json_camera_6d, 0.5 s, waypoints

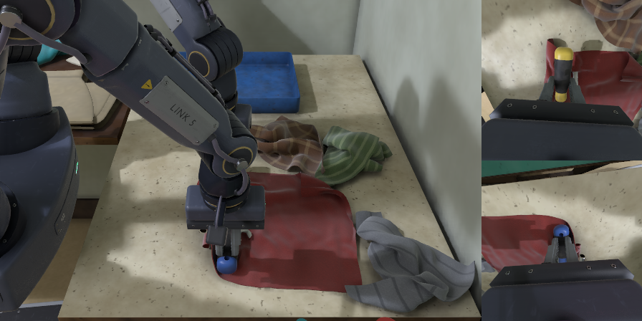R -21 136 783, 0 71 71, -100 0 1, 13. L -38 3 923, 1 76 65, 99 10 -13, 28. Base. Camera 611, 0 -81 -59
{"right": {"position": [-0.021, 0.136, 0.783], "rotation": [-0.006, 0.705, -0.709, -1.000, -0.002, 0.006], "gripper": 0.013}, "left": {"position": [-0.038, 0.003, 0.923], "rotation": [0.163, -0.647, 0.745, 0.987, 0.100, -0.129], "gripper": 0.028}, "base": [0.000, 0.000, 0.000]}

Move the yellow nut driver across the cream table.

{"right": {"position": [-0.023, 0.144, 0.788], "rotation": [-0.007, 0.704, -0.710, -1.000, -0.006, 0.004], "gripper": 0.013}, "left": {"position": [-0.040, -0.004, 0.931], "rotation": [0.163, -0.646, 0.745, 0.987, 0.100, -0.130], "gripper": 0.022}, "base": [0.000, 0.000, 0.000]}
